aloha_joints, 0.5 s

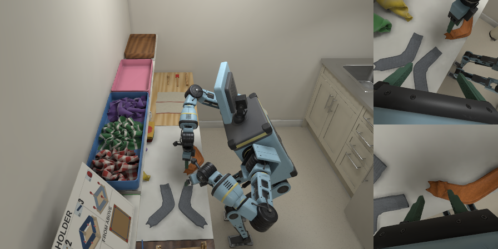R joints 148 4 -117 101 113 -61 99, 433 31 77, -1 2 -100, -24 -97 -2, 58. L joints 139 84 -86 128 116 -77 -24, 401 290 211, 17 -48 -86, -94 -35 1, 110. Torso joints 315. Base. Camera 518 1239 1348, -5 -78 -62, -100 5 2
[2.423, 1.471, -1.497, 2.238, 2.032, -1.342, -0.413, 1.00, 2.586, 0.068, -2.044, 1.768, 1.979, -1.071, 1.727, 0.52, 0.315, 0.000, 0.000, 0.000]

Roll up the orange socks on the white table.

[2.420, 1.472, -1.500, 2.239, 2.029, -1.339, -0.415, 1.00, 2.617, 0.039, -2.093, 1.763, 2.021, -1.023, 2.077, 0.55, 0.316, 0.000, 0.000, 0.000]
